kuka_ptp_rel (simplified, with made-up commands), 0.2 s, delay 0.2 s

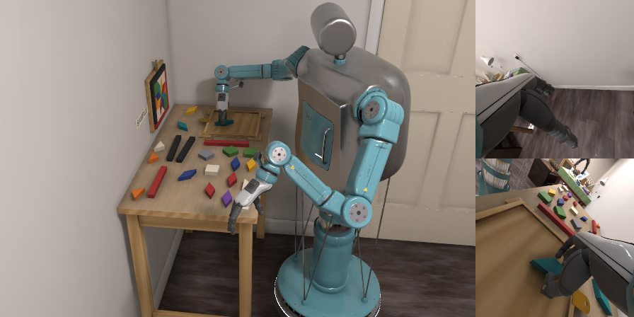R joints -25 57 38 72 99 -87 -98, 248 -591 21, -2 -2 -100, 51 86 -3, 22, tips 17 21 107, 17 73 108, 6 44 67. L joints 37 26 -23 119 12 -107 44, 507 242 148, 0 0 -100, -95 -31 0, 96, tips 15 12 123, 21 -106 124, 4 -106 125. Torso joints 306. Base. Camera 966 1262 1052, -33 -78 -53, -92 39 0

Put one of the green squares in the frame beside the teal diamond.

R: PTP_REL {A1 -4.06, A2 -1.08, A3 4.26, A4 6.57, A5 0.57, A6 -0.29, A7 4.34}
R: GRIP(35.0)
R: SET_thumb({thumb_x -0.5, thumb_y -6.5, thumb_z 5.0})
R: SET_index({index_x -0.6, index_y 6.6, index_z 4.7})
R: SET_middle({middle_x 0.0, middle_y 0.0, middle_z 1.3})
